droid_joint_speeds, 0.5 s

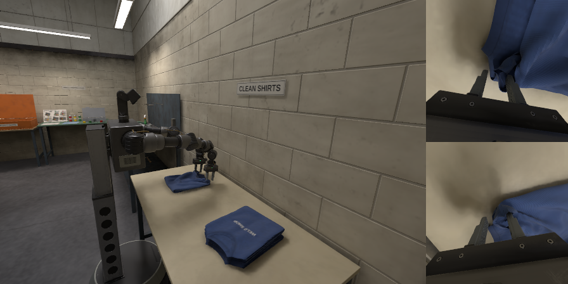R joints 86 -10 -135 32 -64 38 52, 638 -100 47, -11 0 -99, -99 2 11, 41. L joints 85 -9 -139 31 -60 42 -130, 643 124 36, -11 0 -99, -99 2 11, 40. Torso joints 765. Base. Camera -87 -1366 722, 50 84 -24, 86 -51 2

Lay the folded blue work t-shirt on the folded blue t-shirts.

[-0.10, -0.04, -0.09, -0.11, 0.08, 0.05, 0.01, 0.60, -0.07, -0.05, -0.13, -0.12, 0.09, 0.10, 0.03, 0.61, 0.000, 0.000, 0.000, 0.000]
